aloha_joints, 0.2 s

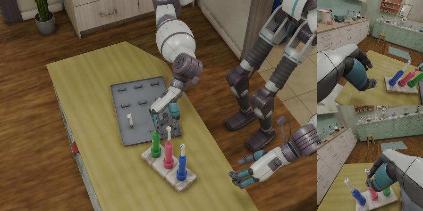R joints 113 0 -80 70 41 -65 111, 912 320 223, 22 60 -77, 93 -37 -3, 0, tips 22 46 152, 25 71 154, 9 56 79. L joints 64 63 -8 83 82 -64 34, 810 581 228, 26 -62 -74, -92 -38 0, 39, tips 22 -28 153, 29 -87 155, 6 -88 155. Torso joints 411. Camera 1483 1081 1537, -36 -52 -77, -81 58 -1
[1.120, 1.106, -0.147, 1.448, 1.432, -1.116, 0.594, 0.33, 0.022, -0.028, 0.153, 0.029, -0.087, 0.155, 0.006, -0.088, 0.155, 1.980, 0.007, -1.388, 1.217, 0.710, -1.133, 1.934, 0.00, 0.022, 0.046, 0.152, 0.025, 0.071, 0.154, 0.009, 0.056, 0.079, 0.411]

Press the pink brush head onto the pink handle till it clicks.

[1.120, 1.106, -0.147, 1.448, 1.432, -1.116, 0.594, 0.33, 0.022, -0.028, 0.153, 0.029, -0.087, 0.154, 0.006, -0.087, 0.155, 1.972, 0.007, -1.391, 1.218, 0.702, -1.129, 1.937, 0.00, 0.024, 0.062, 0.147, 0.027, 0.055, 0.148, 0.009, 0.056, 0.078, 0.411]
